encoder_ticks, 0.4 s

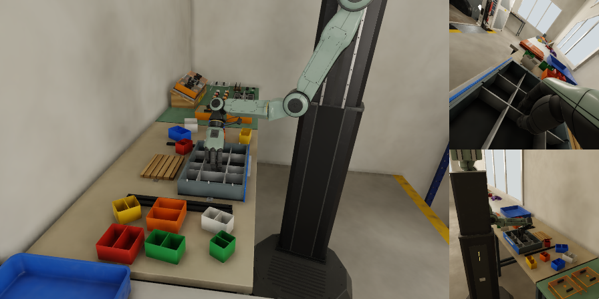R joints 91 13 72 38 -95 -103, 192 -417 47, 3 2 -100, 98 21 3, 1, tips 19 47 149, 32 67 151, 8 68 150, -13 52 68. Torso joints 832. Base. Camera 1214 -26 653, -85 -30 -43, -35 94 4
3088,2199,2863,2477,967,870,1,19,47,149,32,67,151,8,68,150,-13,52,68,832,0,0,2048

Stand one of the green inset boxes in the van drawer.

3088,2199,2863,2477,967,870,10,19,42,149,31,70,150,8,71,150,-13,51,74,832,0,0,2048
